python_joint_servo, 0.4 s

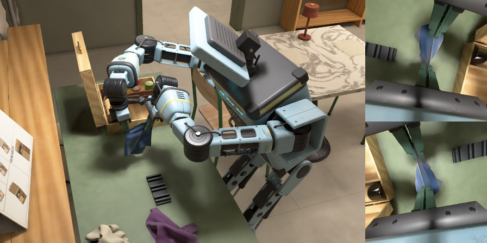R joints 128 34 -97 88 106 -93 -120, 532 -176 162, -14 3 -99, 11 99 1, 2. L joints 113 -13 -82 86 62 -99 89, 446 -167 151, 37 -4 -93, -10 -99 0, 4. Torso joints 389. Base. Camera 888 1020 1192, -35 -70 -62, -90 43 3
right.servo_j([2.238, 0.592, -1.688, 1.544, 1.848, -1.617, -2.092])
right.gripper.move(0.002)
left.servo_j([1.980, -0.233, -1.425, 1.501, 1.086, -1.734, 1.553])
left.gripper.move(0.004)
torso.move(0.389)
base.move(0.000, 0.000, 0.000)

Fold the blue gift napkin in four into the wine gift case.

right.servo_j([2.263, 0.685, -1.673, 1.658, 1.875, -1.609, -1.846])
right.gripper.move(0.006)
left.servo_j([1.986, -0.184, -1.400, 1.610, 1.119, -1.701, 1.394])
left.gripper.move(0.006)
